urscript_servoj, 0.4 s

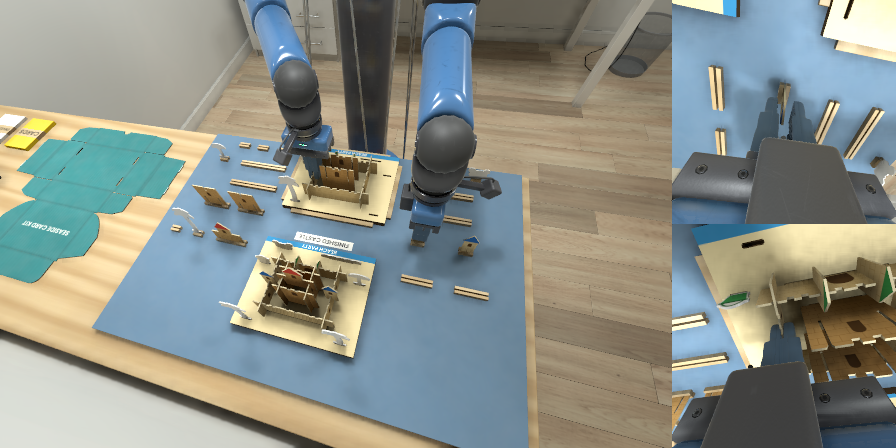R joints -32 8 81 0 -89 -148, 421 0 877, 0 0 -100, 0 100 0, 2. L joints 5 16 72 0 -88 -95, 532 254 888, 0 0 -100, -100 0 0, 16. Torso joints 832. Base. Camera 858 225 1421, -48 -22 -85, -27 96 -9
servoj([-0.5629, 0.1383, 1.4199, 0.0015, -1.5589, -2.5756]) # right
rq_move(251) # right
servoj([0.0849, 0.2868, 1.2526, 0.0008, -1.5386, -1.6580]) # left
rq_move(213) # left
set_torso([0.832])
set_base([0.000, 0.000, 0.0000])

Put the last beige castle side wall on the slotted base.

servoj([-0.5641, 0.1334, 1.4171, 0.0011, -1.5504, -2.5745]) # right
rq_move(209) # right
servoj([0.0837, 0.2864, 1.2552, 0.0007, -1.5397, -1.6567]) # left
rq_move(255) # left
set_base([0.000, 0.000, 0.0001])
